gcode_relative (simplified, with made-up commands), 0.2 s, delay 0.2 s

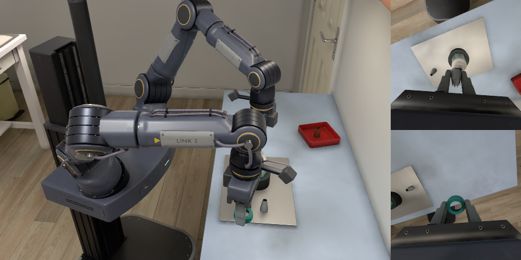R 565 -254 212, 0 0 -100, 5 -100 0, 40. L 505 66 173, 0 -1 -100, 13 99 -1, 23. Base. Camera 734 -828 843, -37 74 -56, 91 42 -3

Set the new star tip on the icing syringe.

T1 G91 G1 X0.0 Y0.0 Z0.0 A0.0 B0.0 C0.0 S30.7
T2 G91 G1 X0.0 Y0.0 Z0.0 A0.0 B0.0 C0.0 S17.3
